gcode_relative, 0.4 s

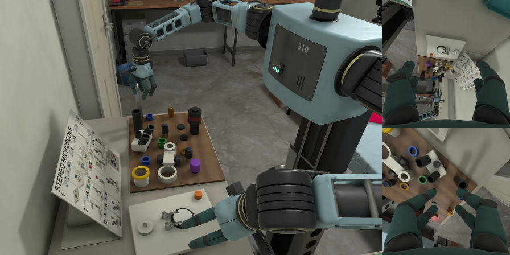R 435 -461 239, 4 -3 -100, 47 -88 4, 35, tips 19 -26 131, 19 26 131, -19 25 131, -19 -26 131. L 443 273 347, 6 -54 -84, 99 12 0, 112, tips 19 66 131, 19 -66 131, -19 -66 131, -19 66 131. Base. Camera 623 567 811, -29 -75 -59, -93 36 1

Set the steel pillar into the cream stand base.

T1 G91 G1 X-11.2 Y-75.1 Z16.2 A1.5 B1.7 C-17.2 S35.5
T2 G91 G1 X0.0 Y-0.3 Z0.1
